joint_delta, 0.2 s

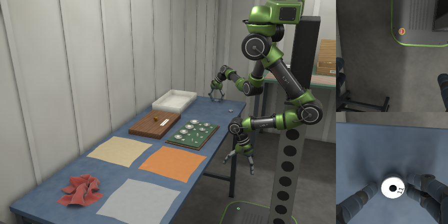R joints 47 11 89 31 -78 125, 451 -545 878, -3 -1 -100, -99 -13 3, 40, tips 0 -29 146, 12 28 146, -12 28 147. L joints 0 -49 123 0 -103 -6, 116 211 804, 19 -6 -98, -98 7 -20, 126, tips 0 75 145, 12 -74 147, -12 -74 147. Torso joints 698. Base. Camera -122 1648 1690, 38 -85 -38, -91 -40 -1

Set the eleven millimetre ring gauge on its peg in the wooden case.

R501500499499499499474t500507500i500489500m500489500 L499500500500500501500 B500500500
